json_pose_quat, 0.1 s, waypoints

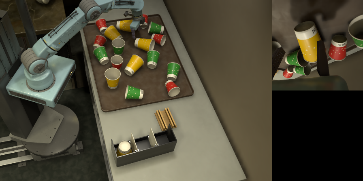R 494 529 937, 16 -2 -99, 12 99 0, 70. Base. Camera 831 -904 2335, -12 56 -82, 96 29 5
{"arm": {"position": [0.494, 0.529, 0.937], "rotation": [0.080, 0.062, 0.995, -0.007], "gripper": 0.070}, "base": [0.000, 0.000, 0.000]}

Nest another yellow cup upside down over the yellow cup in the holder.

{"arm": {"position": [0.504, 0.527, 0.875]}, "base": [0.000, -0.001, 0.001]}
